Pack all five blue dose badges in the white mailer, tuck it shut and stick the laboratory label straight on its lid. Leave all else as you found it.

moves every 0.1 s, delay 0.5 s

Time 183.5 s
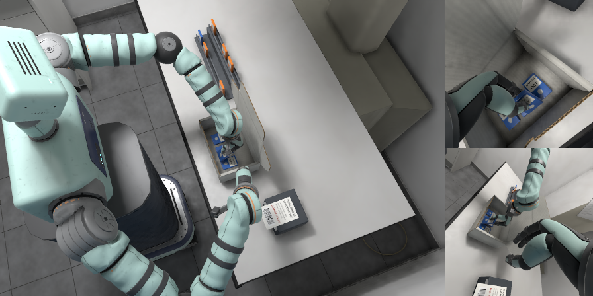C568 R515743316514599506499494600026t513520604i518559606m504559605e477727232 L501791361450584481421446470004t513470604i518454606m503453605e456705407

L505502503501500495500t500506500i500493499m500494500e501499496
L505503503501500495500t500511500i500487499m500489500
L505503502502500495500t500515500i500484499m500486500
L505503502502500495500t500510500m500489500
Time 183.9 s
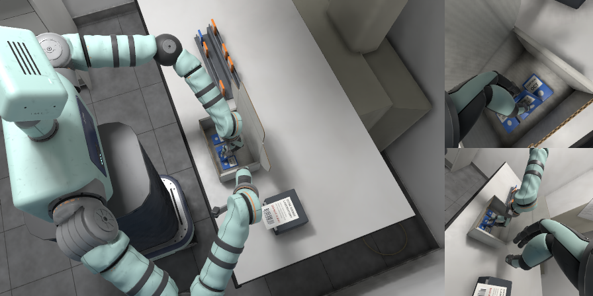C568 R515743316514599506499494600026t513520604i518559606m504559605e477727232 L502793361451585482420448470008t513472605i518452606m503451605e456706407

L505502503501500496500
L502501502501500497500
hold
hold
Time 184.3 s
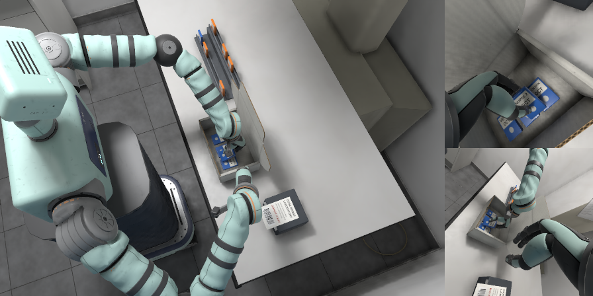C568 R515743316514599506499494600026t513520604i518559606m504559605e477727232 L505795362457589484417454469023t513479605i518443606m503443605e456706406

hold
L497488500501500497500
L495477500502500493500
L492466499504500488500
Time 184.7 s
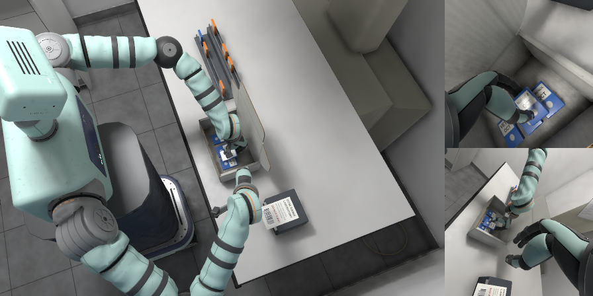C568 R515743316514599506499494600026t513520604i518559606m504559605e477727232 L507796363462591486415459468040t513487605i518434605m503435605e457707405

L490458500506500485500t500496500i500503500m500503500
L487460510505500486500t500494500i500505500m500505500
L485468522504500488500m500505500
L483480536503500492500t500499500i499500500m500501500
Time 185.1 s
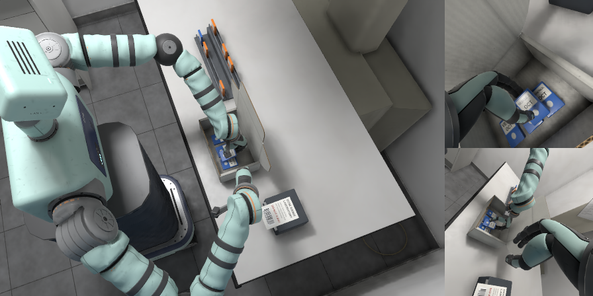C568 R515743316514599506499494600026t513520604i518559606m504559605e477727232 L506793363465593487413463467040t513487605i518434605m503434605e457705406

L482489547502500496500t500494499i499503500m500502499
L482493551502500497500t500499500i500502500m500501500e479488537
L481494550502499497500t500495499i500503499m500502499
L481494550501500497500t500501500i500501500m500501500
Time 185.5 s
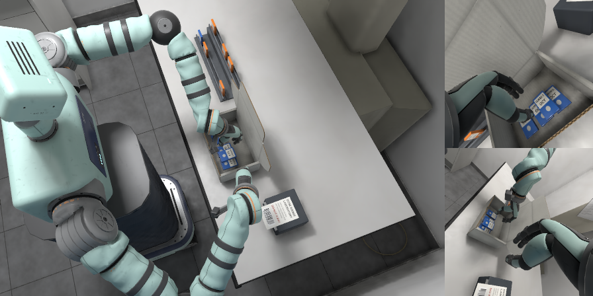C568 R515743316514599506499494600026t513520604i518559606m504559605e477727232 L502777366485599494408484465033t513483605i518437605m503438605e457689412

L481494550501500497500
L482494550502500497500e467493531
L483495550502500497500e465491529
L485497550e464493526
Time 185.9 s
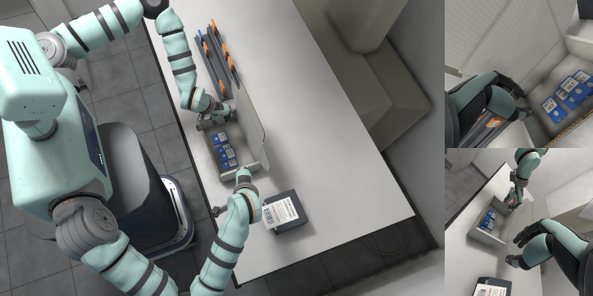C568 R515743316514599506499494600026t513520604i518559606m504559605e477727232 L495773386493600497407492465027t513480604i518440605m503440605e449682428

L487499551501499499500e465496523
L490498552e468494517
L490501552e472496513
L490503551e474497511
